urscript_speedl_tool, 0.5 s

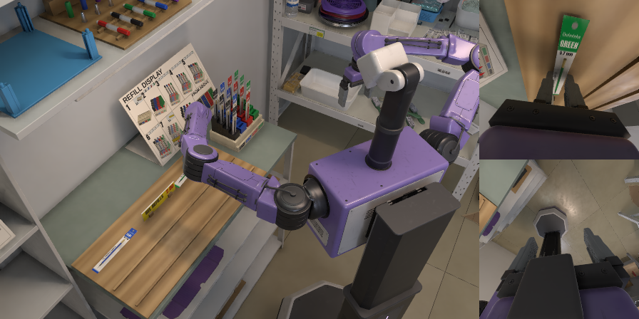R 373 969 1179, 0 100 0, 90 0 43, 94. L -203 1234 1111, -21 91 -37, 87 0 -49, 25. Base. Camera 1265, -1 73 68, 100 1 0

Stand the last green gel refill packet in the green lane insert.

speedl(in_tool([0.000, 0.000, 0.000, 0.00, 0.00, 0.00]), a=5) # right
rq_move(0) # right
speedl(in_tool([-0.017, 0.000, -0.035, 0.00, 0.00, 0.00]), a=5) # left
rq_move(195) # left
set_base([0.000, 0.000, 0.000])
